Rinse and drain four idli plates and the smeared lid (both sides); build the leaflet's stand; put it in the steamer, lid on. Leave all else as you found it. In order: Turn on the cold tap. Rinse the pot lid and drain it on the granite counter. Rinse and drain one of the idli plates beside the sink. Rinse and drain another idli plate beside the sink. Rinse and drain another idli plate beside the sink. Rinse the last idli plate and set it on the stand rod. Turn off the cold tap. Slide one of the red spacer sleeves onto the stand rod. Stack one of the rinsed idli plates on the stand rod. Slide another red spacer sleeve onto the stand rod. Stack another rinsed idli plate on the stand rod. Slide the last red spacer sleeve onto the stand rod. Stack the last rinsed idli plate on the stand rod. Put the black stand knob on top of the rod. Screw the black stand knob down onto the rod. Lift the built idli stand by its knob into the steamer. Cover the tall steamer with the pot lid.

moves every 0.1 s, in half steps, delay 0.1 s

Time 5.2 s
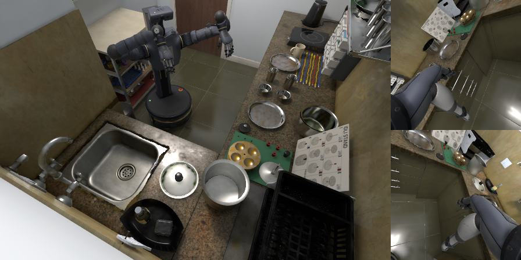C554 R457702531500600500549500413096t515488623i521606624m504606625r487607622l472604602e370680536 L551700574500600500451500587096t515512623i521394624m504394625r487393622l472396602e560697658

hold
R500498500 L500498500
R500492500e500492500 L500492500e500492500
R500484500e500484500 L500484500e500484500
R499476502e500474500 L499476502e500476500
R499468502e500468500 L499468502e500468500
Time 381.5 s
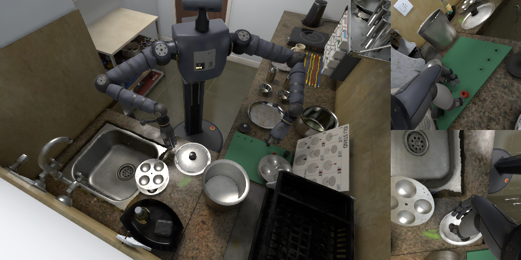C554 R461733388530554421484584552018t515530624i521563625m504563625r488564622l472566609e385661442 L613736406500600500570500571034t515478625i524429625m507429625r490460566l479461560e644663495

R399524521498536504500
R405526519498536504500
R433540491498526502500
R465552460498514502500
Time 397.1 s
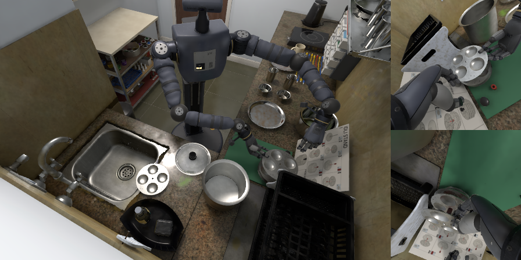C554 R596723371579494439506600498000t515542624i521553625m504554623r488555621l472552609e482688414 L637706380500600500549500587034t515478624i524429625m506428625r490460566l478461560e639653477

R498502500
hold
hold
R500512500502500504500
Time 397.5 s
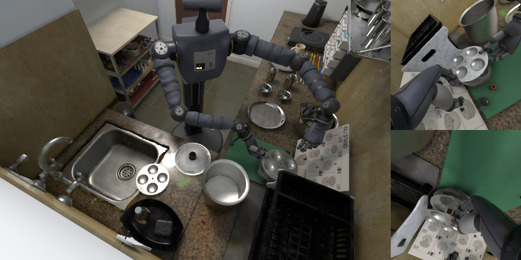C554 R596723371579494439506600498000t515542624i521553625m504554623r488554621l472552609e482688414 L637706380500600500549500587034t515478624i524429625m506428625r490460566l478461560e639653477

R498522500505502508500
R500520500511502515500
R500514502516500521500
R500510500518500523500
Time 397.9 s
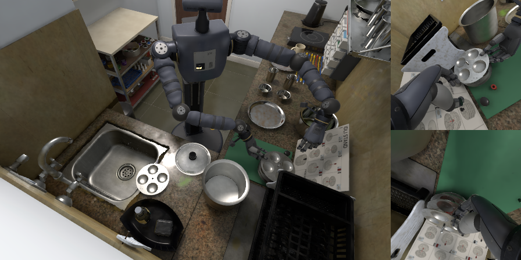C554 R596728371578507438496600506000t515542624i520553625m504554623r488554621l472552609e485685414 L638706380500600500549500587034t515478624i524429625m506428625r490460566l478461560e639653477

R500510500518500523500
R500508500518500523500m500496498r500498499l499500500
R500508500518500523500
R500506500513500515500
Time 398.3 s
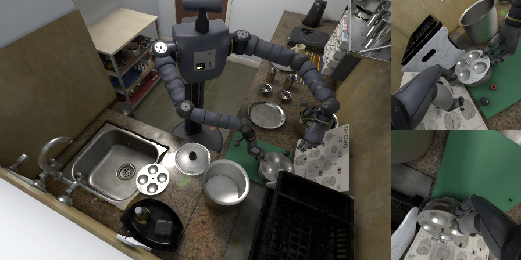C554 R595731371575528441479596519000t515542623i520553626m504555623r488555621l471552609e492679414 L637706380500600500549500587034t515478624i524429625m506428625r490460566l478461560e639653477

hold
Rt505536478i498472484r500496499l502501500
hold
hold
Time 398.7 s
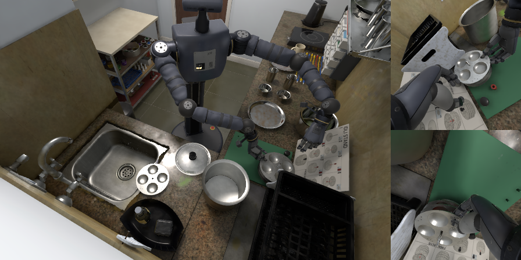C554 R595731371575531441477595521000t515542623i521553626m504555624r487556621l472553609e493678414 L637706380500600500549500587034t515478624i524429625m506428625r490460566l478461560e639653477

Rt505536479r501495498l501498500
R500502500t503525488i498481491m500497498r501496499l500499500 L496496502500504500500
Rt501506498i500495499m500499500r500499500 L485486511502518502500
Rt500499500i500501500m500501500r500501500l500502500 L473478520502530502500
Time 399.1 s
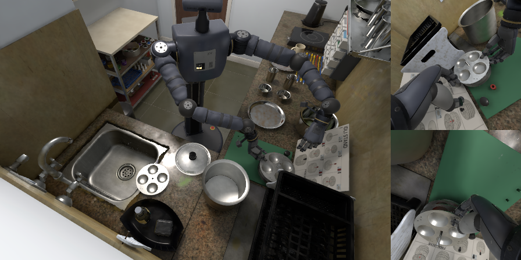C554 R596731371575531441477595521000t515542624i522554626m504555624r487556622l471552609e493679414 L636704381500600501554500584034t515478624i524429625m506428625r490460566l478461560e639653477

R498498500t500498500i499502500m500503500r500503500 L469478520502536502500
Rt500497500i499503500m500504500r500504500l500505500 L473482518502536502500
R500496500t500495500i500507499m500506500r500506500l500506500 L479490516502536502500
R500496500t500491500i500508499m500509501r500505500l500509500 L483498513500536500500
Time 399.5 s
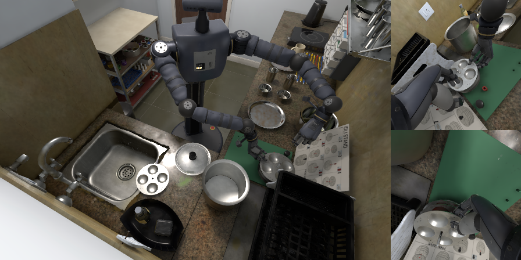C554 R595731371575531441477595521006t515538624i521557626m504559624r487560622l471556609e493678414 L631701385499600502574500567034t515478624i524429625m506428625r490460566l478461560e639653475

R500496500t500493500m500510501r500504500l500508500 L481506511498536500500
R492496507i500503500m500509501l500507500 L479516510498536498500e491502483
R475496520m500507501l501504500 L477530510498536498500
R456498533 L473544510498536500500
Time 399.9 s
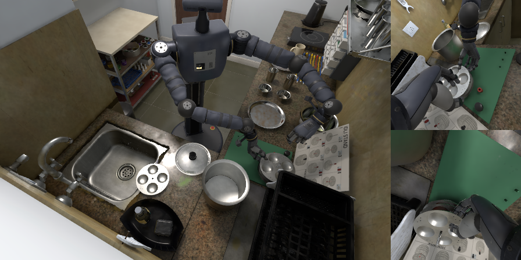C554 R593730373575531441477595521021t515531624i521564625m504570625r487564622l471565609e490679413 L626704387500600500590500545034t515478624i524429625m506428625r490460566l478461560e637654472

R444498536500502498500m500501501 L471562508500536500500
R438496530498506494500m500495500 L468574506500536500500
R421490516495514484500m500492500 L468584506500536500500
R402486503494520476500 L472590504500530500500
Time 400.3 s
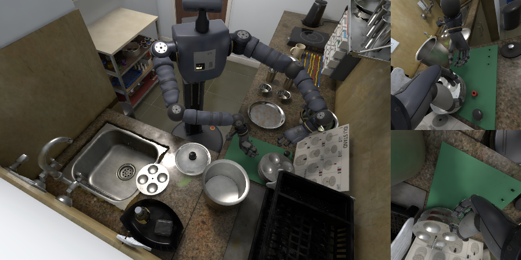C554 R579729379573526437483596520020t515531624i521564625m504567625r487564622l472566609e473682409 L620719389500600500598500519034t515478624i524429625m506428625r490460566l478461560e632661466

R393484496494522472500 L482596501500520500500e466538470
R393482496492524472500e387536518 L490588501500510500500e470532476
R395482495488526475500 L496550502
R395482495486524477500 L500516502
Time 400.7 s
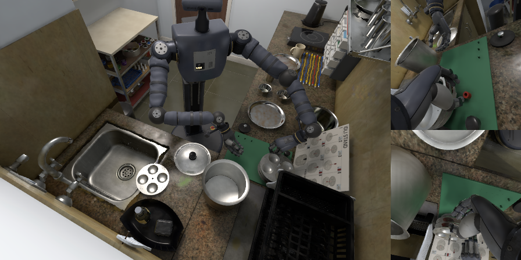C554 R556725377564509424505599516018t515531624i521564625m504564625r487564622l472566609e449689411 L617736389500600500600500509034t515478624i524429625m506428625r490460566l478461560e626668461

R397480493486522477500
R395482491484522477500
R395484489482518479500 L498498500
R393486490483510483500
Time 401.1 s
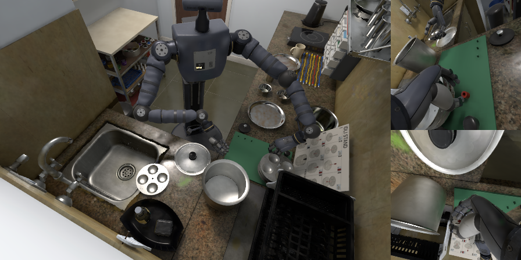C554 R533720375552490415523597503018t515531624i521564625m504564625r487564622l472566609e428693419 L617736389500600500600500510034t515478624i524429625m506428625r490460566l478461560e626668461

R393492488483502487500
R391496488485494493500
R389500490490488499500
R387504492494486502500
